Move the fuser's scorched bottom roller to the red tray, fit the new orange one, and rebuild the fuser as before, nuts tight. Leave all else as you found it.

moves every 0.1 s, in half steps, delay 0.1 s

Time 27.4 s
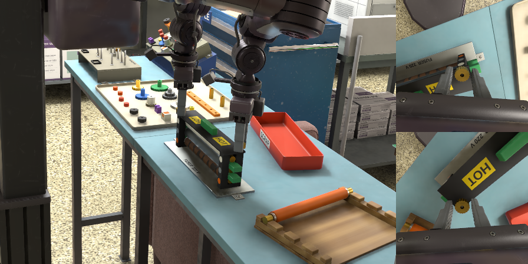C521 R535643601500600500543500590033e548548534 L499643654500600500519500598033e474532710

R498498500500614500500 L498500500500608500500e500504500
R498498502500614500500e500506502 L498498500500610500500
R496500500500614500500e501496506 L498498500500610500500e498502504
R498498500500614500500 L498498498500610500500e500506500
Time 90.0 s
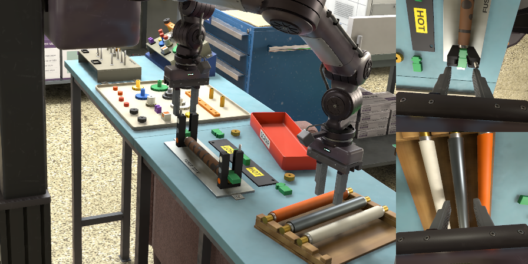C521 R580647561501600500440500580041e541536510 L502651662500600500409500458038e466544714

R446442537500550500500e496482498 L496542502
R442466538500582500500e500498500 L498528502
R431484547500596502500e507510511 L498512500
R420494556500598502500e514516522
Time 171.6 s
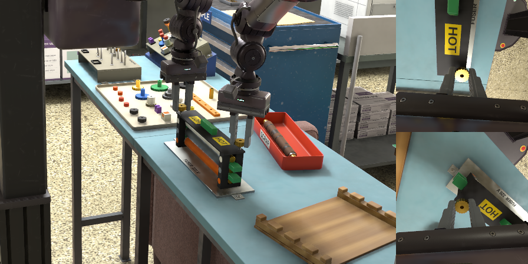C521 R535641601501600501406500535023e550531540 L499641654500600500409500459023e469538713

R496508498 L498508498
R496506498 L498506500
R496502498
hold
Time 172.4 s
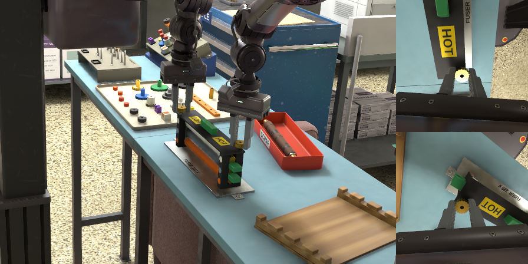C521 R535642601501600500422500563023e550534539 L499642654500600500400500492023e470538712

R496502498500602502500 L498502498500614500500
R496502498500602502500 L500502498500614498500
R496502498500602500500 L500502498500614498500e513478489
R496502498502602500500 L500502498500614500500
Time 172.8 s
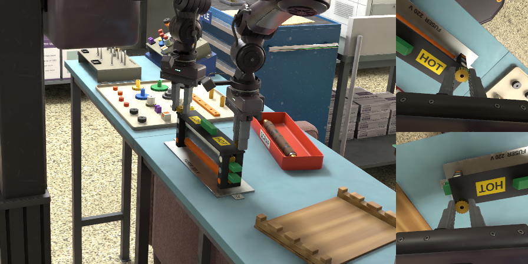C521 R535642601501600500478500597023e550537538 L499642654500600500421500562023e472534711

R496502498502602500500e497518490 L500502498500614500500e502500496
R496502498500602502500 L500502498500614498500
R496502498500604502500 L500502498500614498500e502504498
R496502496502602500500 L500502498500614500500
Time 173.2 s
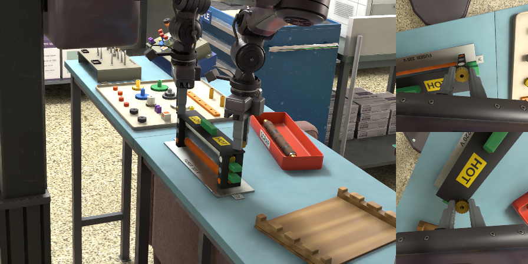C521 R535642601501600500560500580023e549543536 L499642655500600500506500600023e473531710

R496502496502602500500e497516494 L500502496500614500500e500504502
R496502496502602500500 L500502496500614500500e500508500
R496502496500602500500 L500502496498614500500
R496502496502602502500e496514496 L500502496500614500500e502502502
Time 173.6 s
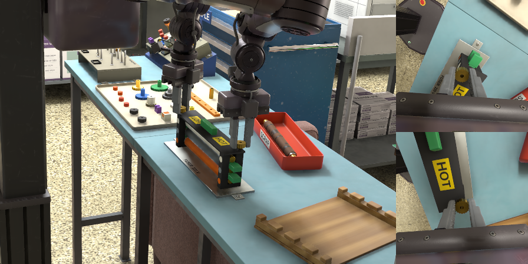C521 R535642601501600500599499516023e549547534 L499642655500600500580500561023e473531710

R496502496502602500500e498500500 L500500496500614500500
R496502496500602500500e500496504 L500502496498614500500e498504498
R496502496500602502500 L498502496500614500500e500508500
R496502496500602502500 L499502494500612500500
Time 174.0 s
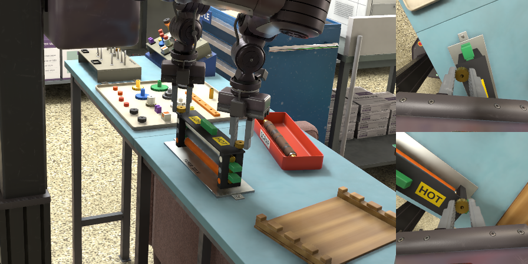C521 R535642601500600500582500443023e549547534 L499642655500600500598500479023e473531710

R496502496500596500510e496516498 L499502494498606500510
R496502496500560500500 L498502496498568500500
L498502496500524500500
hold
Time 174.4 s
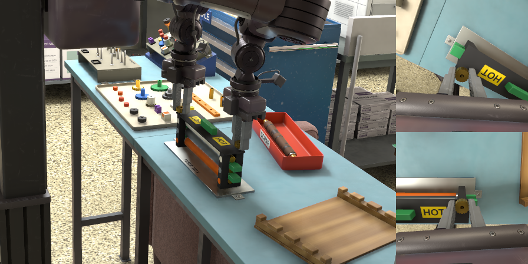C521 R535642601501600500549500413023e548549533 L499642655500600500575500434028e475528708

hold
L498498498
hold
hold
hold
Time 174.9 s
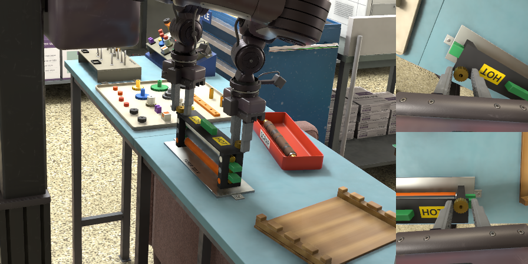C521 R535643601500600500549500413033e548549533 L499642654500600500575500434033e475529708

hold
hold
R498498502 L498500500
hold
R498500500
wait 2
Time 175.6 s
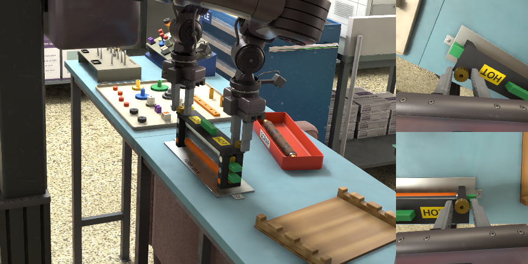C521 R535643601500600500549500413033e548549533 L499643654500600500575500434033e475529708

R498498500500454500500 L496500500500452500500
R498498500500406500500e505480507 L496500500500404500500
R498498500500388500500 L498498502500388500500
R498498500500386500500 L498498500500386500500
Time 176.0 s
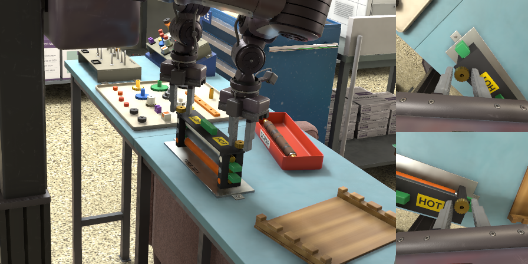C521 R535642601500600500588500452033e549546534 L499643654500600500599500486033e473532710

R496500500500386500500 L498500500500386500500
R498498500500386500500e505480511 L498500498500386500500e491520507
R498498498500386500500 L498498500500386500500
R498498500500386498500 L498498500500386500500
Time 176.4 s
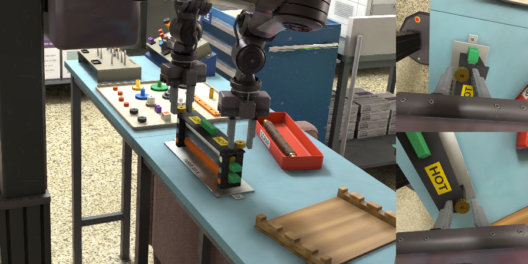C521 R535642601500600500593500536033e549542536 L499643654500600500575500566033e470538712

R496498500500388498500e503480514 L498500500500386500500
R498498500500386500500 L498500500500386500500
R498500500500386500500e505472515 L498498500502386500500
R498500498500386500500 L498498498502386500500
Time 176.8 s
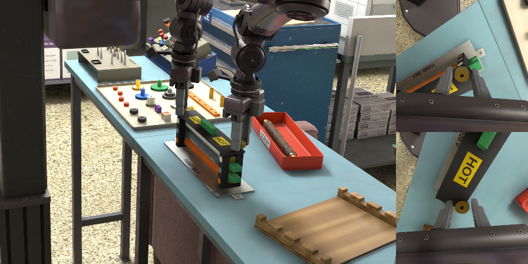C521 R535643601500600500533500594033e550537538 L499643655500600500498500600033e468543713

R498498498500388500500 L498498498500386500500e494516501
R498498500500388498500 L496500500500386500500
R498498500500386498500 L498500500500386500500
R498498500500386500500 L498498500500386500500e494516499
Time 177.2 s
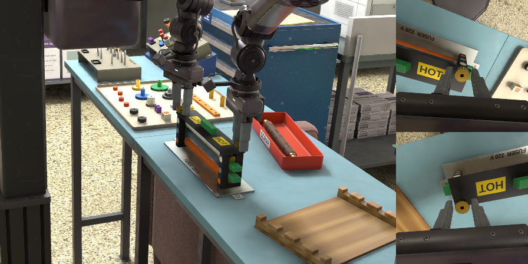C521 R535642601500600500450500586033e550532541 L499643655500600500422500563033e465547714

R498498498500386500500e501492508 L498498498500386500500e502498500
R498500498500386500500 L498500498500386500500e506494497
R498500498500388500500e500504500 L498498498500386500500
R498498500500388498500 L498498498500386500500e502500498
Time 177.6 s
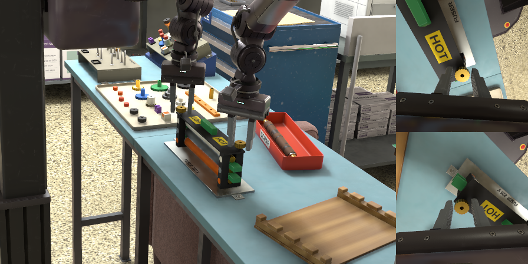C521 R535642601500600500402500518033e550531542 L499642654500600499402500481033e465547714

R496498498500386500500e500504500 L496498500500386500500e502494498
R498498500500386500500 L498498500500386500500
R498500498500388500500e500502502 L498500498500386500500e504498498
R500498500500386498500e500504502 L498500500500386500500e506494497
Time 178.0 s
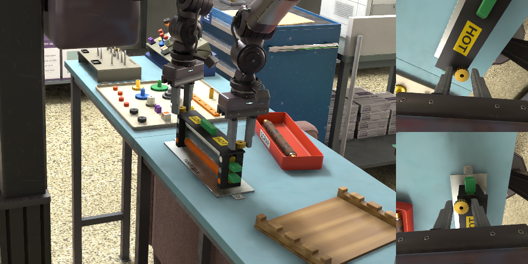C521 R535642601500600500423500437033e550530542 L499642654500600500451500413033e465547714

R498500500500386500500 L498498500500386500500
R498498500500394500467 L498498500500394502467e496510502
R498498500500436500500 L498500500500434500500
R498498500500478500500 L498498500500478500500
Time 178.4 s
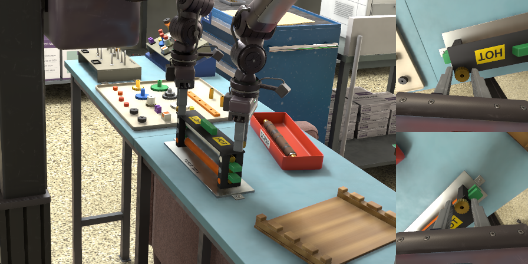C521 R535642601500600500482500402033e550528544 L499642655500600500520500402033e465548714

L496498498
hold
hold
hold
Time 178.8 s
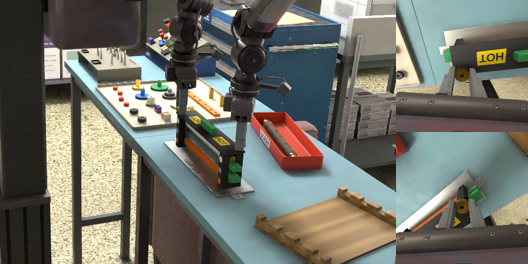C521 R535642601500600500484500401023e550528544 L499642655500600500521500402024e465548714

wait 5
R498498498500548500500 L498498498500546500500
R498500498500596500500 L498498498500594500500
R498500498500612500500 L498498498500612498500e508484497
R498498498500612500500 L498498498500614498500
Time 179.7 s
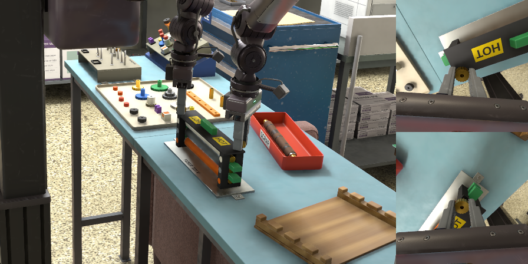C521 R535642601500600500442500419023e550532541 L499642655500600500476500403023e466546714

R498498500500612500500 L498498498500614500500e510478499
R498498500500614500500 L498498498500614500500
R498498500500614500500 L498498498500612500500
R498500498500612500500 L498498498500612500500e513476495
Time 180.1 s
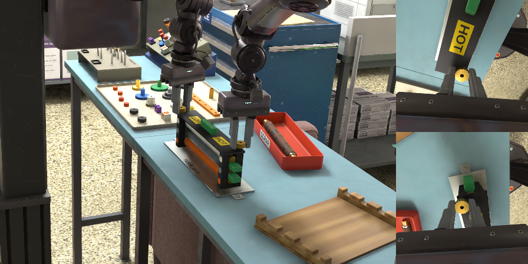C521 R535642601500600500400500491023e550538538 L499642655500600500411500455023e468542713

R498498500500612500500 L498498498500614500500
R496498500500614500500e499518494 L498498498500614500500
R496498500502612500500 L498498498500612500500
R496498500500612500500 L498498498500612500500
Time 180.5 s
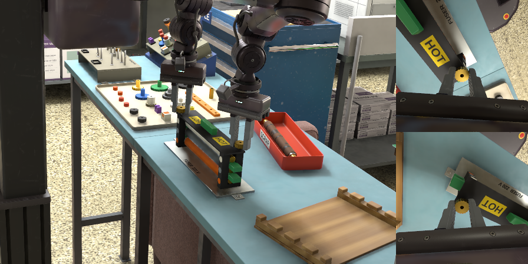C521 R535642601500600500428500570023e549542536 L499642655500600500408500539023e470537712

R496498500500614500500e498516496 L498498498500612500500e513478493
R496498500502612500500 L498498498500612500500
R496498500500612500500 L498498498500614500500e513474489
R496498500500614500500 L498498498500614500500
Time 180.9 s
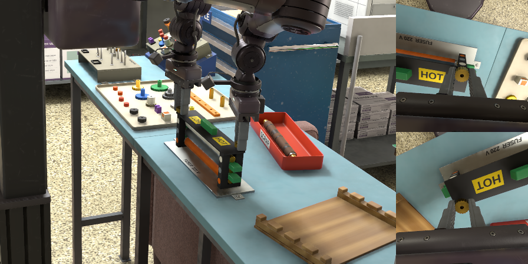C521 R535642601500600500506500600023e549546534 L499643655500600500468500595023e473532710

R496498500502614500500e500498500 L498498498500614500500e502494498
R496498500502612500500 L498498498500614500500
R496498500500612500500e500502500 L498498498500612500500e498504502
R498498500500614500500e503492506 L498498498500612500500
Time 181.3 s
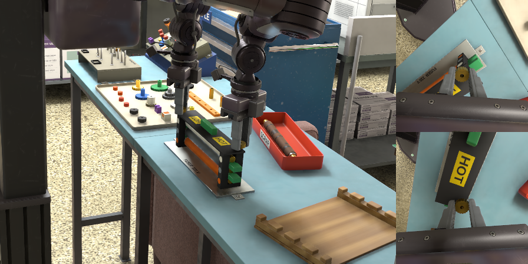C521 R535642601500600500579500561023e548547534 L499643655500600500552500585023e473531710

R498500500500614500500 L498498498500612500500e500504500
R498500500502614500500 L498498498500614500500
R498498500500612500500e500498502 L498498498500614500500e496502500
R498498500500612500500e501492506 L498498498500614500500e494506501
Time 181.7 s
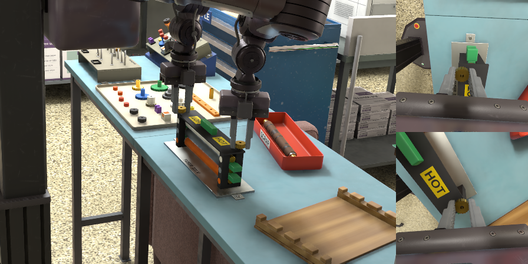C521 R535643601500600500598500479023e549547534 L499643655500600500599500516023e473531710

R498498500500614500500 L498498498500614500500
R498498500500606500510 L498498498500606500510
R498498500500566500500 L498498498500564500500
L498498498500522500500
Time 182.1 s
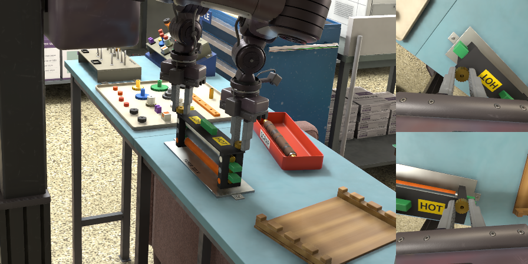C521 R535643601500600500554500416023e548550533 L499643655500600500581500441023e474529709

hold
hold
hold
R496500498
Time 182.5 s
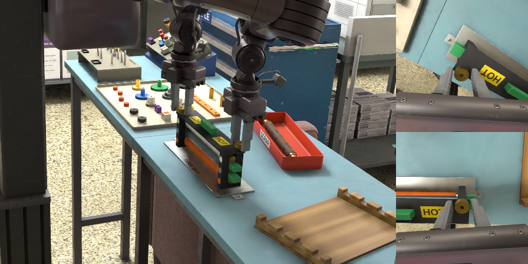C521 R535642601500600500551500414033e548550533 L499642654500600500578500438033e474529709

hold
hold
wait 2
R498498500500454498500e503488506 L498498500500452500500
R498498500500406498500 L498498500500404500500
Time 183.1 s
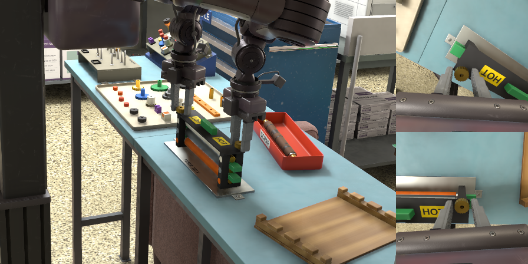C521 R535643601500600500555500417033e548549534 L499642654500600500581500442033e474530709

R498498500500388500500e505478509 L496500500500388500500
R498500500500386500500 L496500500500386500500
R500498500500388500500 L498498500500388500500
R498498500500388500500e505478509 L498498498500388500500
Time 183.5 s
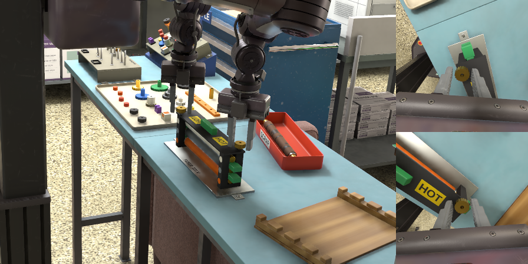C521 R535643601500600500599500485033e549545535 L499642654500600500597500523033e471536712

R498498500500386500500 L498500500500386500500
R498498498500386498500 L498500500500386500500e491518505
R496500500500388498500 L498498500500386500500
R496500500500388500500e502480516 L498498498502388500500
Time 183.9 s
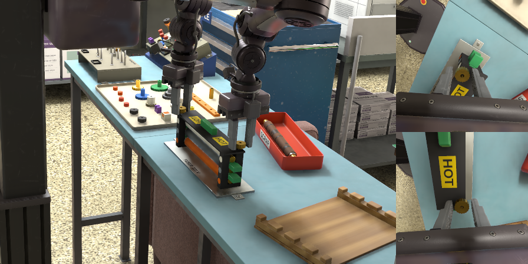C521 R535643601500600500582500557033e550541536 L499643654500600499555501583033e469539713

R498498500498388500500 L498500498502388500500
R500498498500386500500 L498500500500386500500
R498498498500388500500e503478514 L498500500500386498500
R498498498500388498500 L498498500500388500500
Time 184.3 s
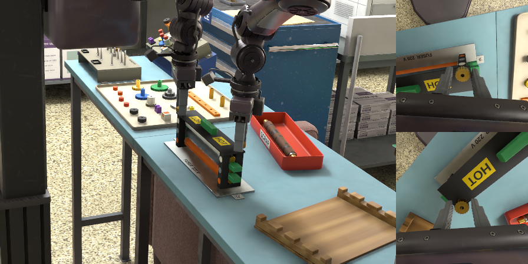C521 R535643601500600500500500600033e550535539 L499643655500600500463500593033e466545714

R496498500500386500500 L498498498500388500500e496512502
R498498500500388500500 L498498500500388500500
R500498498500388500500e501492508 L498498498500386500500e504496498
R498500500500388500500 L498500500500386500500
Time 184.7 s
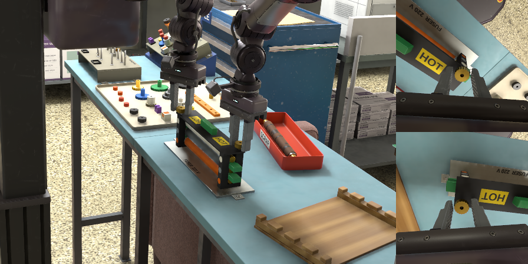C521 R535642601500600500424500565033e550531542 L499642654500600499405500532033e465547714

R498500500500388500500e500500502 L498500498500388500500e500508496
R498498498500386500500 L496500498500388502500e506496497
R498498498500386500500e500504498 L498498500500386500500e506492497
R498498500500388500500 L498498500500386500500
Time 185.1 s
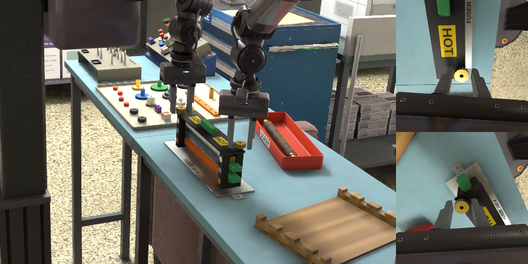C521 R535642601500600500401500485033e550531542 L499642654500600500414500449033e466546714

R496500498500388500500e500502500 L498498498500386500500e502500498
R498498500500388498500e500504498 L498498500500388500500e506492497
R498500498500386500500 L498500500500388500500
R498498500500394500467 L498500498500394500467
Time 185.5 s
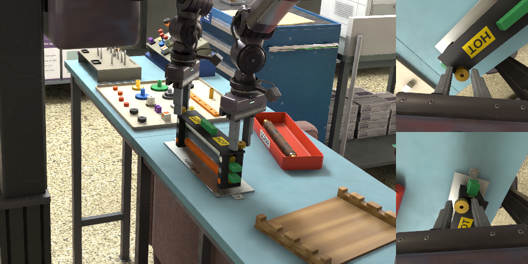C521 R535643601500600500438500422033e550531542 L499642655500600500472500404033e466546714

R498498500500436500500 L498498500500434500500
R498498500500478500500 L498498500500478500500
R498500498
R498500498 L498500498500500500500
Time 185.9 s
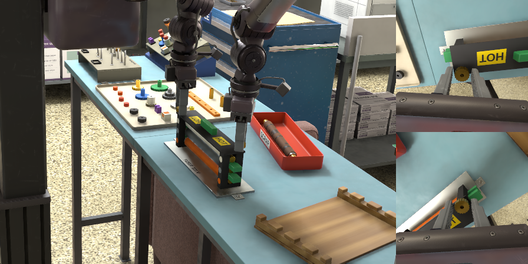C521 R535642601500600500484500401026e550528544 L499642655500600500522500403027e465549714

hold
hold
hold
R498500498500548500500 L498500498500548500500e506490499
R498500498500596500500 L498500498500596500500
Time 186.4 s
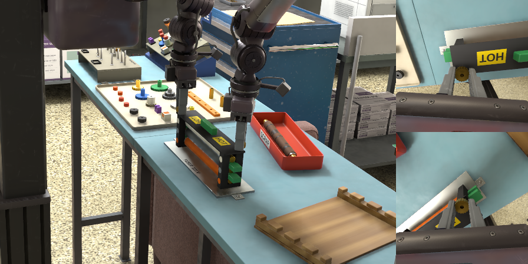C521 R535642601500600500479500402023e550529543 L499642655500600500518500402023e465548714

R498500498500612500500 L498500498500612500500e510478499
R498500498500612500500 L498500498500612500500
R498500498500612500500 L498500498500614500500
R498500498500614500500 L498500498500614500500e508484499
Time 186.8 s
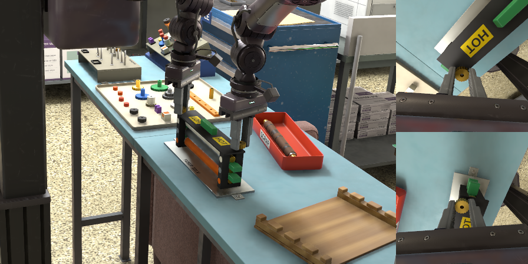C521 R535642601500600500413500450023e550535540 L499642655500600500438500421023e467544714

R498500498500612500500 L498500498500612500500
R498500498500614500500e499520492 L498500498500614500500e513476495
R496500498500614500500 L498500498500614500500
R496500498500612500500 L498500498500614500500
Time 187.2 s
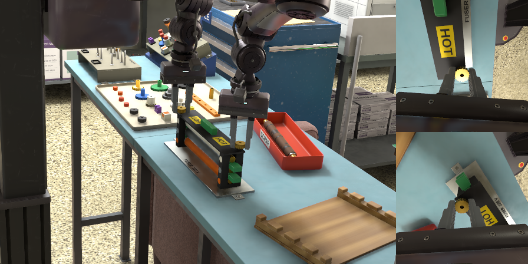C521 R535643601500600500406500534023e550540537 L499642655500600500400500496023e469539713

R496500498502612500500 L498500498500612500500e511482495
R496500498502614500500 L498500498500614500500
R496500498500612500500e498516496 L498500498500614500500e513476491
R496500498500612500500 L498500498500614500500
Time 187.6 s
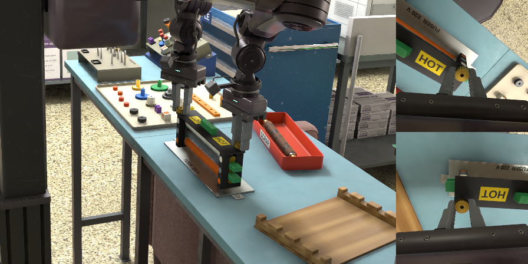C521 R535643601500600500464500593023e549544535 L499642655500600500432500573023e472535711

R496500500500614500500 L498500498500614500500
R496500500502614500500e496516496 L498500498500612500500
R496500500502612500500e500496502 L498500498500612500500e502494496
R496500500502612500500 L498500498500614500500
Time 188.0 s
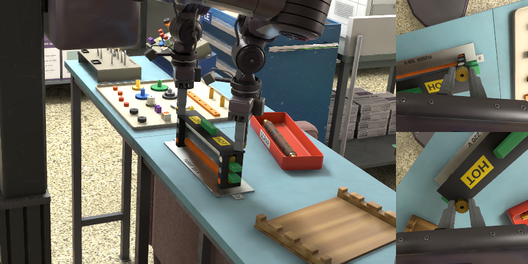C521 R535643601500600500547500588023e549547534 L499643655500600500511500599023e473531710

R496500500502612500500e498510498 L498500498500614500500e500504504
R496500500502612500500e502496504 L498500498500614500500
R496500500502614500500 L498500498500614500500e500504500
R496500500502614500500e498508500 L498500498500612500500
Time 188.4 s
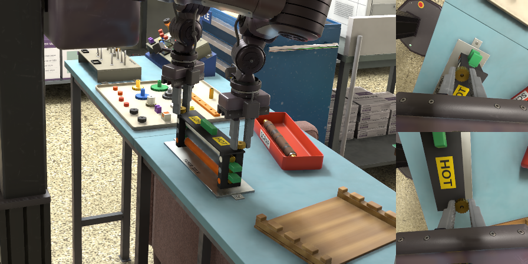C521 R535643601500600500598500522023e549547534 L499643654500600500583500556023e474531710

R498500500502612500500e502494504 L498500498500612500500e500502504
R498500500502612500500 L498500498500614500500e498508502
R498500500500612500500e498512498 L498500498500614500500
R498500500500606500510 L498500498500606500510
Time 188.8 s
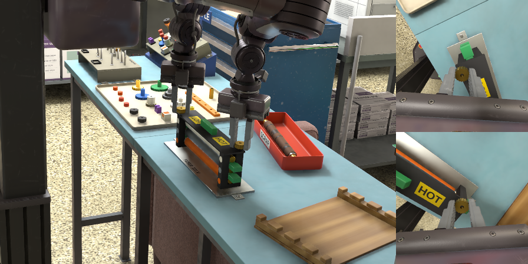C521 R535643601500600500580500441023e548548534 L499643654500600500596500473023e474530709

R498500500502566500500 L498500498500566500500
R498500500502522500500
hold
R498500500500500500500 L498498500
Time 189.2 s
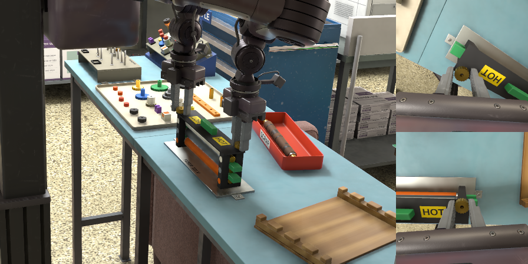C521 R535643601500600500551500414033e548550533 L499643654500600500578500438033e475529708

L498498500500500500500
hold
hold
hold
R498498500500452500500e503488506 L498498500500452500500
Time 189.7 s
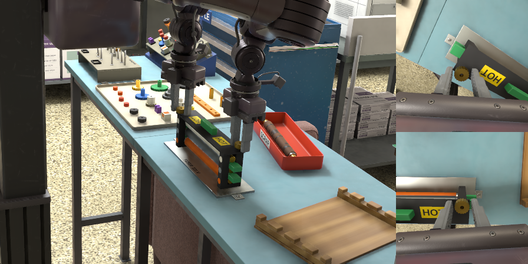C521 R535643601500600500551500414033e548550533 L499643654500600500578500438033e475528708

R498498500500404500500 L498498500500404500500
R498498500500388500500 L498500500500388500500
R498500498500388500500e505478511 L498500500500388500500
R498498500500388498500 L496500500500386500500
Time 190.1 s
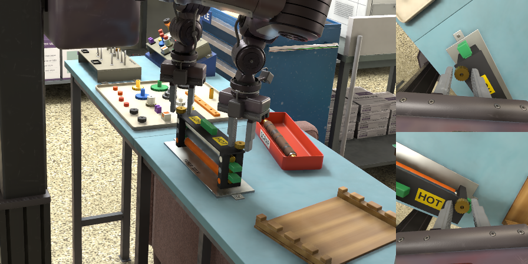C521 R535643601500600500594500465033e549545534 L499643654500600500600500501033e472534711

R498498500500386498500 L496500500500386500500
R498498500500386500500 L498498500500386500500
R498498498500388500500e503480512 L498498500500386500500
R498498500500388500500 L498500500500388500500
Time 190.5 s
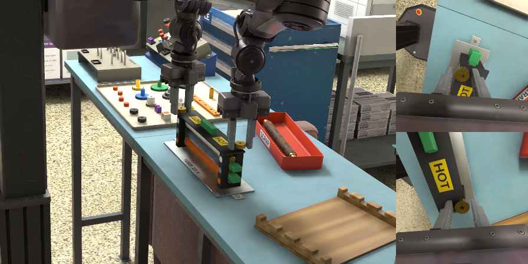C521 R535643601500600500588500548033e550541536 L499643654500600500564500577033e469539713

R498498500500388498500 L498500498500388500500
R498500500500388498500e502476516 L498500498500388500500e496514502
R496500498498386500500 L498498500502388500500
R498498500500386500500 L498498500502386500500
